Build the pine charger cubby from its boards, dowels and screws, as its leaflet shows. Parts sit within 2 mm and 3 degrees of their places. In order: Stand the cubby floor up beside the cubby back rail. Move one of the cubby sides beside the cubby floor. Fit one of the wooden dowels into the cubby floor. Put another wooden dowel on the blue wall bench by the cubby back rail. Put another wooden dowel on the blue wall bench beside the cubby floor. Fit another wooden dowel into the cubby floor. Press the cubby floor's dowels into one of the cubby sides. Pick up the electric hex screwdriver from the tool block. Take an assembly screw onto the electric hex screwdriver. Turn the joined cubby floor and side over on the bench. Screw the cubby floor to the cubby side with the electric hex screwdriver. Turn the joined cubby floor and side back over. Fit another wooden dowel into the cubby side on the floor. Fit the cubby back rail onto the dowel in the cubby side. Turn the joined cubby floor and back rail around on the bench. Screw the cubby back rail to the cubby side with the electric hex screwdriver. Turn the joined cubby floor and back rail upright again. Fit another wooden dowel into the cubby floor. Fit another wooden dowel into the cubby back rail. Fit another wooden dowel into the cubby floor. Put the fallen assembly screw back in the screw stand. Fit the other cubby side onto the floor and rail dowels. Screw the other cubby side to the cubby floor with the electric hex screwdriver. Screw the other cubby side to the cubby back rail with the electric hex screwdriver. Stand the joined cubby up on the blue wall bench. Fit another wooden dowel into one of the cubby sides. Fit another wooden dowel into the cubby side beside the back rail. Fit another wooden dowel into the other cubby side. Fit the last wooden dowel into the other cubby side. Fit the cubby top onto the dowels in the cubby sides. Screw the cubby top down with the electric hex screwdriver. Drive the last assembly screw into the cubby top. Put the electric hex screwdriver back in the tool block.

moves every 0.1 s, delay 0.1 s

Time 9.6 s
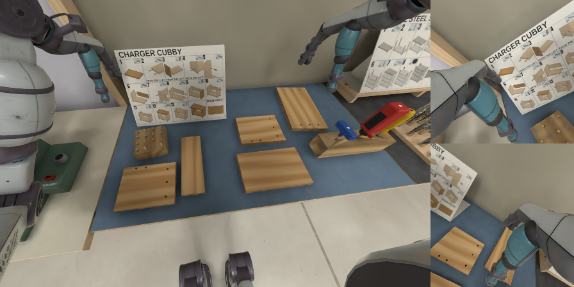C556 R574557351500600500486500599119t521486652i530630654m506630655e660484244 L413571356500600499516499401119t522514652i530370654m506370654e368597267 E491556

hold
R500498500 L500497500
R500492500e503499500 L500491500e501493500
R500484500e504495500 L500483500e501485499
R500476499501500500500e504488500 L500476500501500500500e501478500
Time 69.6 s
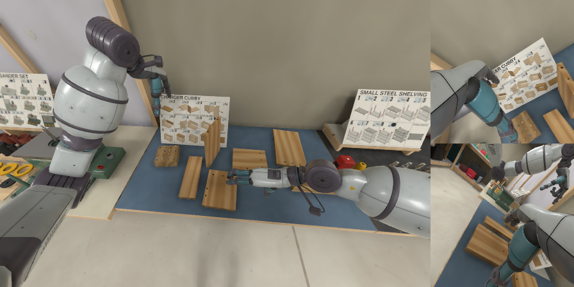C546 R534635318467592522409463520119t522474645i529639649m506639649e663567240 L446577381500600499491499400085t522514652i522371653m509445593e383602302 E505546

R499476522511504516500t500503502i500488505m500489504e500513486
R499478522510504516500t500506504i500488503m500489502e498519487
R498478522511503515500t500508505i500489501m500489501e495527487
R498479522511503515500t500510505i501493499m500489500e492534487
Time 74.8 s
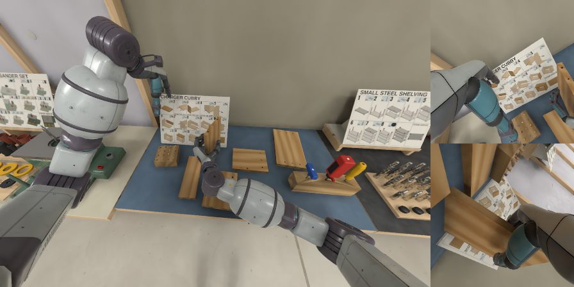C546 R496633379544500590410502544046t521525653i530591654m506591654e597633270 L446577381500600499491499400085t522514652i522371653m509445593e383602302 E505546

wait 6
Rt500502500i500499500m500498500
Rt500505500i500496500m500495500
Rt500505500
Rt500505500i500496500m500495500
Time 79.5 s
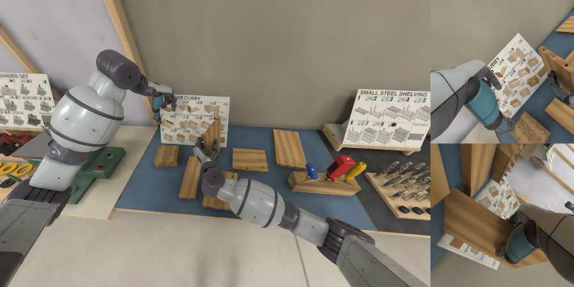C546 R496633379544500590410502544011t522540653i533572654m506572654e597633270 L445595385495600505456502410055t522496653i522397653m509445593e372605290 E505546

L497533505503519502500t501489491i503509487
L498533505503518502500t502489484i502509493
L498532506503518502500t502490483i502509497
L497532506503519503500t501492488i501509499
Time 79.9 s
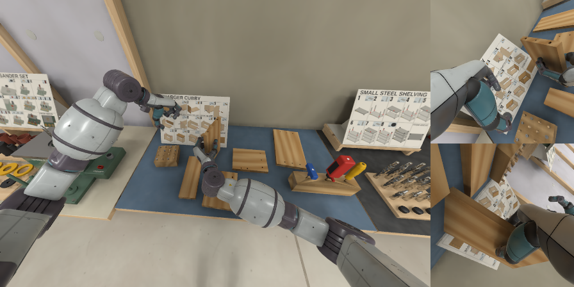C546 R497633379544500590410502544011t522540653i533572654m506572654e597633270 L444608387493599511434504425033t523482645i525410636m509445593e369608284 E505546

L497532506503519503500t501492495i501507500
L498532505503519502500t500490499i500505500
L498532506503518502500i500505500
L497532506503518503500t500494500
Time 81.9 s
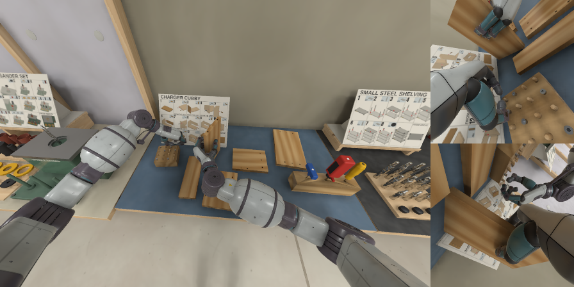C546 R497633379544500590410502544011t522540653i532572654m506572654e597633270 L442654394496597526401499488005t524460633i526423635m509446593e373615280 E505546

Ri501478490m500486493
hold
hold
R500501501500500500500i499476489
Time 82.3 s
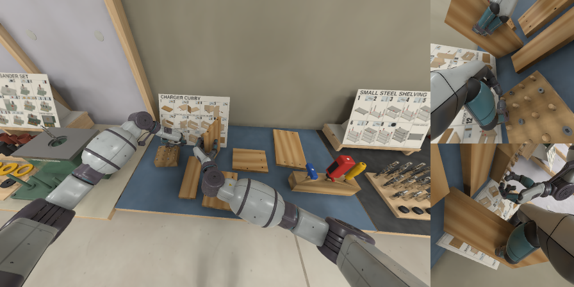C546 R497632379544500590410502544011t523540653i530572654m508572654e597633270 L442655394496597526401499488005t524460633i526423635m509446593e373615280 E505546

Lt500496500i500503500
Ri497475488 Lt500495500i501504500
Ri493473486 Lt500495500i501505500
Ri495474487 Lt500496500i501505500
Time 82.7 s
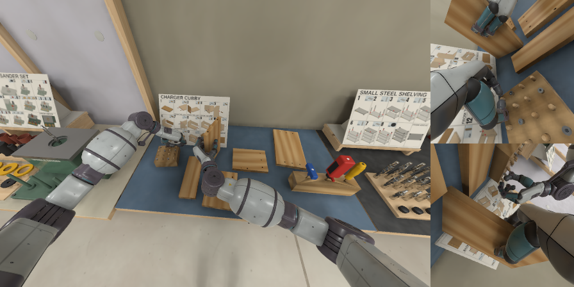C546 R496632380544500590410502544011t524539653i534571654m508571654e597633271 L442655394496597526401499488001t524457633i527425635m509446593e373616280 E505546

Ri502480491 Lt500497500i500504500
R500501500i501479491 Lt500497500i500505500
Lt500497500i500505500
Lt500500499i500501499
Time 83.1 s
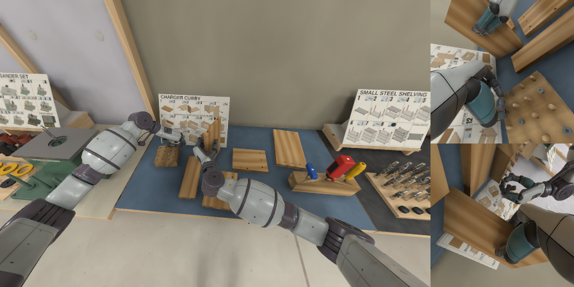C546 R496632379544500590410502544011t523540653i528571654m507572654e597633271 L442655394496597526401499488000t524453634i527430635m509446593e373616280 E505546

Lt501498498i501502498m500500498
Lm500500496
Lt501496498i501503499
Lt500495498i500504499m500500496
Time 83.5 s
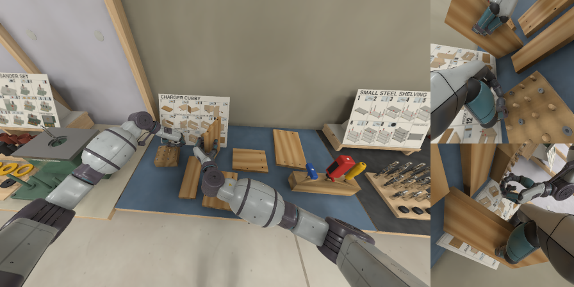C546 R496632379544500590410502544011t523540653i528571654m507572654e597633271 L442655394496597526401499488000t524453633i528431635m509445591e373615280 E505546

Rt505539482i501478490 Lm500500496
Lt500496499m500500496
L500498500m500500496
Rt504539483i499477490 L500492500m500500496
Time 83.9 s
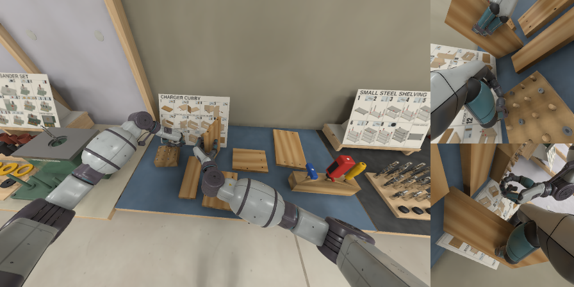C546 R496632379544500590410502544011t524540653i530571654m507572654e597633271 L442655394496597526401499488000t524453633i527431635m509445586e373615280 E505546

L500485501t501496498m500500496
L500479501
L508473501500504500500m500499497
L521466500500510500500
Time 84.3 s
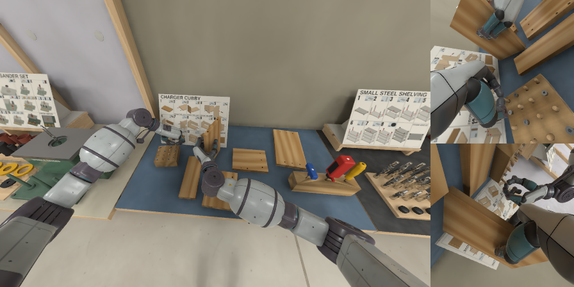C546 R496632379544500590410502544011t524540653i531571654m508572654e597633270 L442650394496597526401499488000t524453634i527432636m509445582e372614281 E505546

L533462501500515499500
L539461501499517499500
L542463502499519500500t501495497i501505497
L542463502500519500500t501494497i501506497m500500499
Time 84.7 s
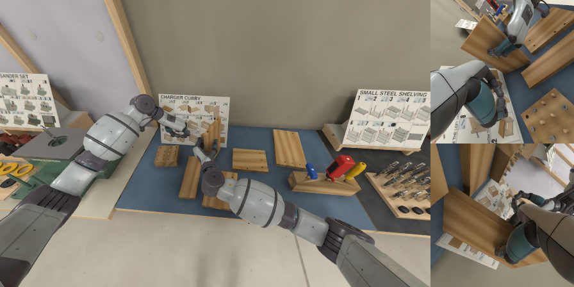C546 R496632379544499590410502544011t524540653i531571654m508572654e597633271 L453635394502596526400500506000t524453633i527432636m509444580e377610291 E505546

L542463502500519499500t501493496i501506496
L542463501499519499500t501492496i502507496
L543463502499519499500i502508496
L543463502499519500500
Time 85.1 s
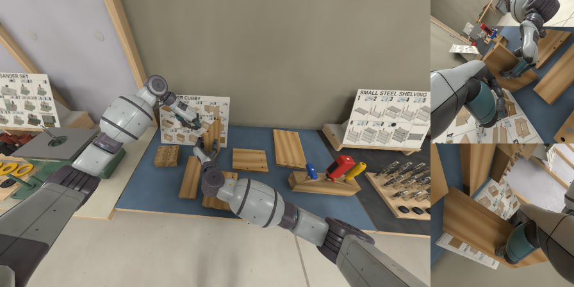C546 R496632379544499590410502544011t524540653i531571654m508572654e597633271 L471620394510596525406501533000t524453633i527431636m509444579e389604305 E505546

L542463502500519500500
L542463502500519499500i501508495
L542463502500519499500
L543463501499519500500e538465530
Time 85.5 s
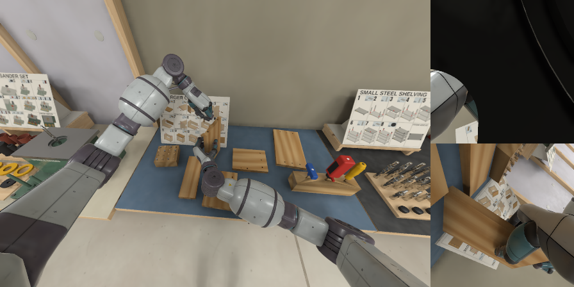C546 R496632379544499590410502544011t524540653i531571654m508572654e597633270 L488604394517596521418502557000t524453633i528432636m509444579e404595318 E505546

L535476501500516500500e526466524
L522498501500510500500e514483511
L509513501
L502510501
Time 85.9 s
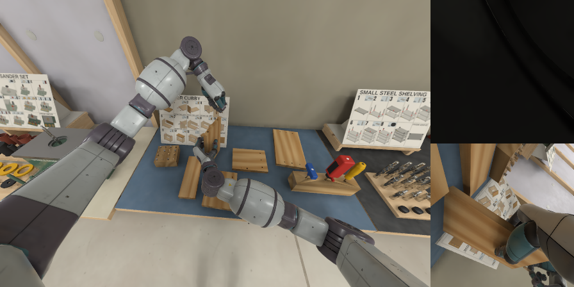C546 R496632379544500590410502544011t524540653i531571654m508572654e596633271 L503595395522596517433502574000t524453633i528432636m509444579e416584328 E505546

L500503501500500500500t501494497i501506497
Lt501496498i500504498
hold
Lm500500501
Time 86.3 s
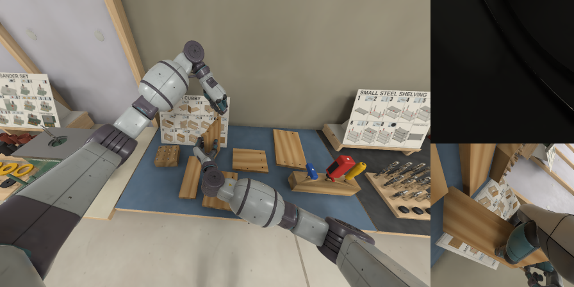C546 R496632379544500590410502544011t524540653i531571654m508572654e597633271 L504598395522596516433503575000t524453633i528432636m509444579e417585327 E505546

Rt503539483
L499500501
L499500501
hold
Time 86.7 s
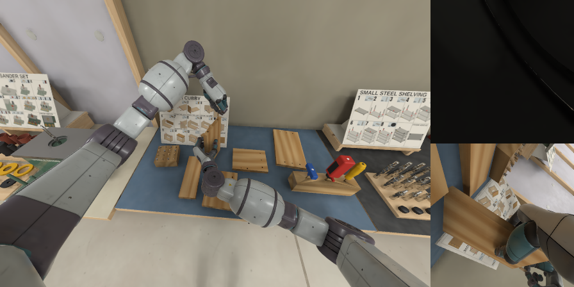C546 R496632379544500590410502544011t524540653i531571654m508572654e597633270 L504598395522596516433503575000t524453633i527432636m509444580e417585327 E505546

hold
L500495500500508500500e501488505
L500488500500515500500e503475510
L500484501500519499500e505467513
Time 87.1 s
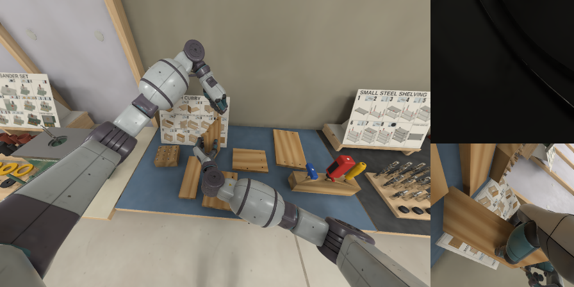C546 R496632379544500590410502544011t524540653i531571654m508572654e597633270 L504596394523596515439503579000t525453633i527432636m509444580e417583328 E505546

L501487501500519500500t501495498i501505497e508467512
L500492501500519500500t500494497m500500499e509470510
L501496501500518500500t501493497i502506496e510473509
L500501501500518500500t501492496i502507495e510476508
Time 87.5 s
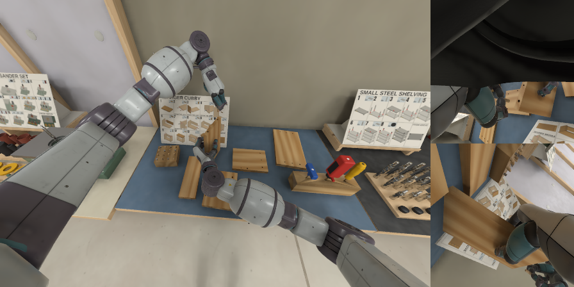C546 R496632379544500590410502544011t524540653i531571654m508572654e597633271 L504591394527596508462503592000t524453634i527432636m509444579e420570333 E505546

L501504500500516501500t501493497i501507496e510479506
L501513500501510501500e503486503
Rt502539483 L500520500e496494500
L499517500500501500500t501494497i501506497e496498500
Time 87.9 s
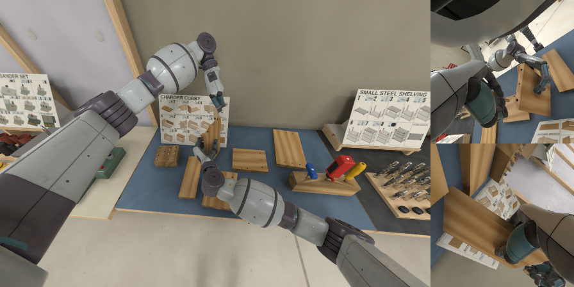C546 R496632379544500590410502544011t524540653i531571654m508572654e597633271 L504595394528596504480502598000t524453634i527432635m509444579e423562335 E505546

Lt501493497
Lt501494497
Lt501496498i501504498
hold
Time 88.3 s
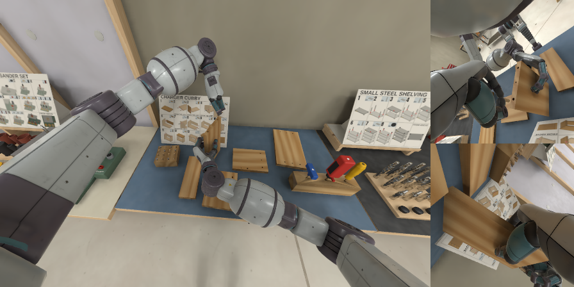C546 R496632379544500590410502544011t523540653i531571654m508572654e597633270 L504598394528596503480502598000t524453634i527432636m509444579e422561335 E505546

L500501501m500500501
L497503500
L493505499499500498500e491501498
L492507498e487499497
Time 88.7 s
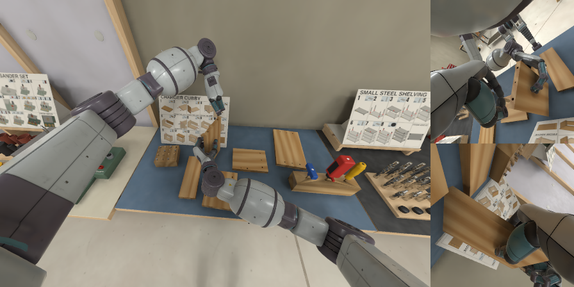C546 R496632379544500590410502544011t523540653i531571654m508572654e597633270 L503598394528596503480502598000t525453634i528432636m509444579e421562335 E505546

L495508498500500498500e489498498
L500506498e494498499
hold
hold
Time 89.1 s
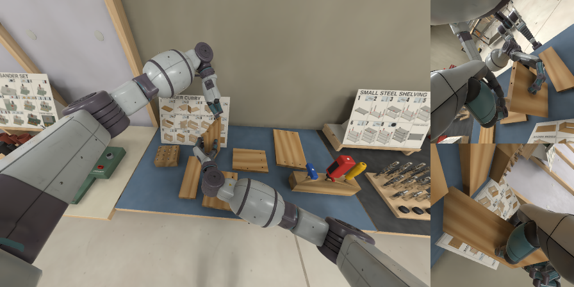C546 R496632379544500590410502544011t523540653i531571654m508572654e597633270 L502601393531595503480503598000t525453634i528432636m509444580e418561334 E505546

hold
hold
L501501500499500500500
L502502499
L502502499
